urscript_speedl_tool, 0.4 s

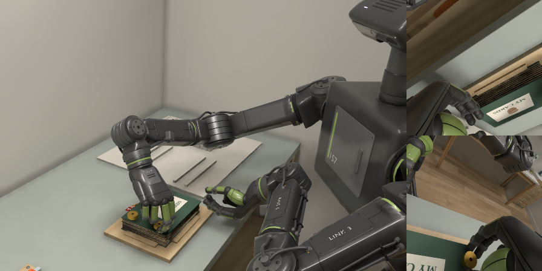R -66 613 812, 0 100 -5, 64 -4 -76, 20, tips 15 30 125, 23 67 126, 6 65 126, -10 40 66, -21 39 60. L 56 590 902, -91 0 42, -5 -99 -11, 14, tips 15 -32 124, 24 -61 125, 6 -61 125, -10 -40 66, -22 -40 59. Base. Camera 1528, 3 42 90, 100 -7 0

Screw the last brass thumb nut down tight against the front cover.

speedl(in_tool([0.003, -0.002, 0.000, 0.01, 0.02, 2.03]), a=5) # right
rq_move(250) # right
set_thumb([0.003, 0.020, -0.006]) # right
set_index([0.000, -0.013, -0.004]) # right
set_middle([0.000, -0.009, -0.004]) # right
set_ring([0.000, 0.000, -0.013]) # right
set_little([0.001, 0.003, -0.011]) # right
speedl(in_tool([-0.003, 0.000, 0.001, 0.00, 0.00, 0.00]), a=5) # left
rq_move(217) # left
set_thumb([0.000, 0.000, 0.000]) # left
set_index([0.000, 0.000, 0.000]) # left
set_middle([0.000, 0.000, 0.000]) # left
set_ring([0.000, 0.000, 0.000]) # left
set_little([0.000, 0.000, 0.000]) # left
set_base([0.000, 0.000, 0.000])
